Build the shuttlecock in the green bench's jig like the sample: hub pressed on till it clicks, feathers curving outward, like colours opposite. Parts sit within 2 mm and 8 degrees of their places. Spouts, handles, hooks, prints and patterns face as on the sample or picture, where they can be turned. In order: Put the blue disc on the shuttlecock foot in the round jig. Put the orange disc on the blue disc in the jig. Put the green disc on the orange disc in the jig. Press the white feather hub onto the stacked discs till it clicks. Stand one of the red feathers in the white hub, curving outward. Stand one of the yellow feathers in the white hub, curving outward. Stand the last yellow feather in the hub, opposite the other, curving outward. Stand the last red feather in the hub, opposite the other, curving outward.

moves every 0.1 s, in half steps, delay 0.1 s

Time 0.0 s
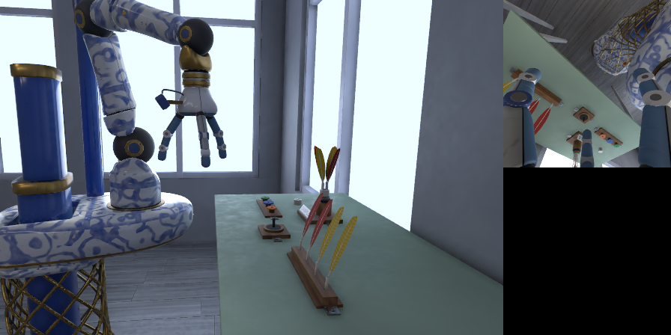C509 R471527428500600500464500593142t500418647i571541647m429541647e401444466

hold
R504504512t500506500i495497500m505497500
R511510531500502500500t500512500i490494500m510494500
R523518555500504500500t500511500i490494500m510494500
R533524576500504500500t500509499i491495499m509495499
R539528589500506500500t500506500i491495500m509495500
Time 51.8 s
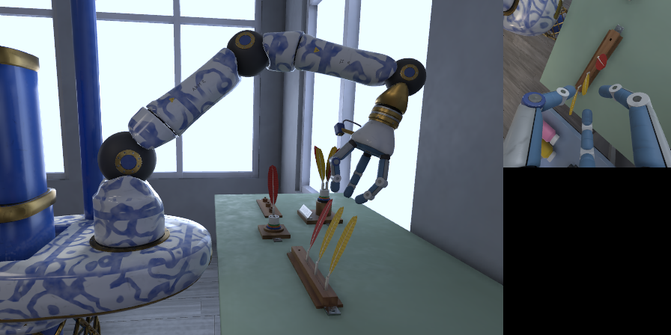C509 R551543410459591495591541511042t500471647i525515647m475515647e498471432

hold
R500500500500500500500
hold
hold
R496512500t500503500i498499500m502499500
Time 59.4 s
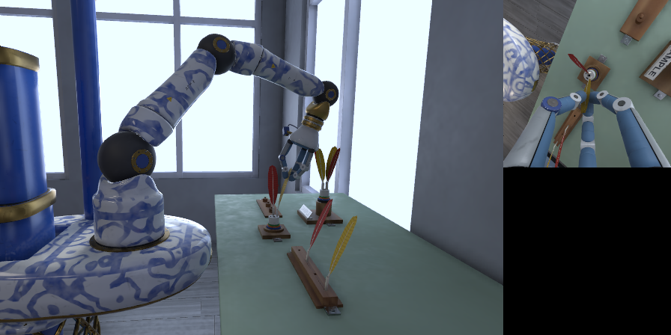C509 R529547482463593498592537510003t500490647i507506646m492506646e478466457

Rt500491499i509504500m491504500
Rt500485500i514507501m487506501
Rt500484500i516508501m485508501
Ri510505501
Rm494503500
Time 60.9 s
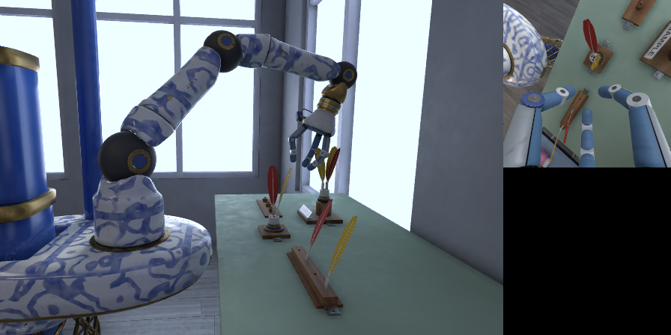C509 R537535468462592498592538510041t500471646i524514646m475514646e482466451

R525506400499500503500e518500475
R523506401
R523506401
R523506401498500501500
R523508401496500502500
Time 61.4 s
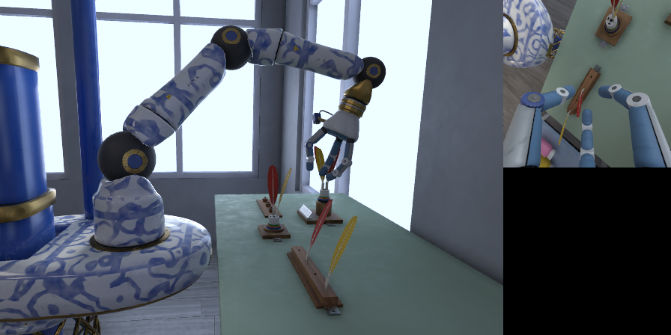C509 R544537440460592498591540510041t500471646i524514646m475514646e488465443

R525508400
R524506403499500503500
R523508401
R523508401498500501500e534526464
R520510404498500501500
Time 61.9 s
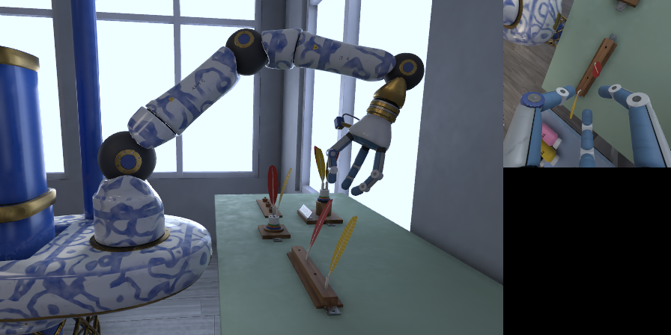C509 R551539413458591497590542509041t500471646i524514646m475514646e497470432

R518514410
R511520428498500501500
R501522456
R496518480
R497508493
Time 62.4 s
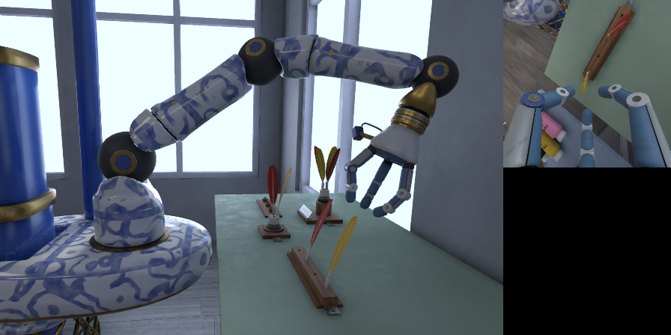C509 R554544394457590497590543509041t500471646i524514646m475514646e504476423

hold
hold
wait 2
R491514499499498498500t500502500i498499500m502499500
R485526500498498496500t500504500i496498500m504498500
R480532500498498496500t500504500
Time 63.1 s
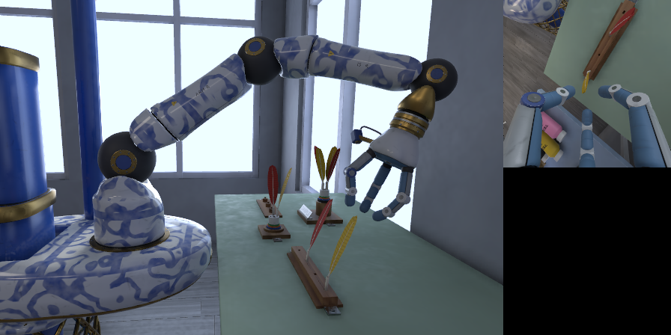C509 R553545393458591496590542509041t500471646i524514646m475514646e504475423

R482534499501498497500t500504500i496498500m504498500
R485532500t500504500i496498500m504498500
R487526499t500504500i496498500m504498500
R491516499t500504500i496497500m504497500
Rt500504500i496497500m504497500
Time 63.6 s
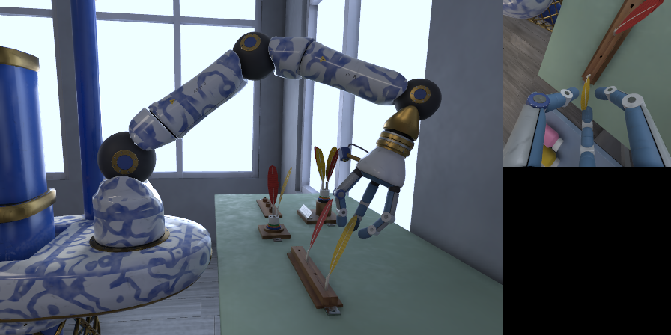C509 R548554393460591496591541510027t500478646i518511646m481511646e501473425

Rt500504500i496497500m504497500
Rt500504500i496498500m504498500
Rt500504500i496498500m504498500
Rt500504500i496498500m504498500
Rt500504500i496498500m504497500
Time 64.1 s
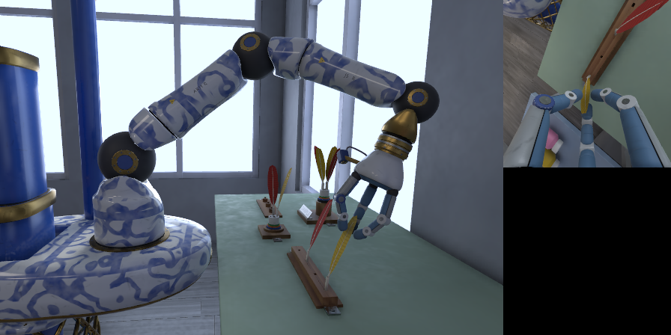C509 R548555393460591495591541510014t500484646i513507647m487508647e501473425

Rt500504500i496497500m504497500
Rt500504500i496497500m505497500
Rt500504500i495497500m505498500
Rt500499500i499500500m505497500
Rt500504498i495497497m505497497
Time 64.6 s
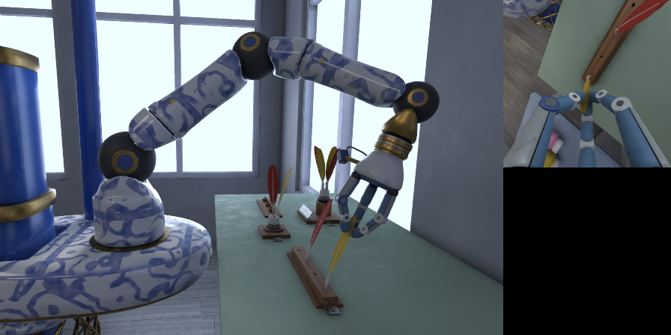C509 R548555393460591496591541510004t500489647i508504647m492505647e501473425

Rt500510495i488493492m511493492
Rt500515492i482489487m517490487
R500496500t500515492i482489487m517490487
R502480499i482489487m518490487
R503462501499498498500
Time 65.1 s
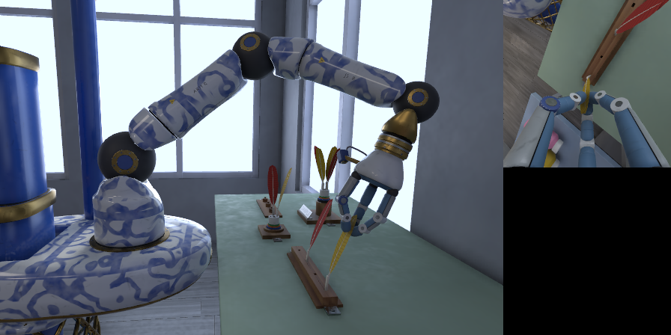C509 R548555393460591496591541510000t500491646i506503646m495503646e501473425

R499452507499492498500
R493450518500482500500e479480518
R484462539500462500500
R475474559500442500500
R468482568500432500500
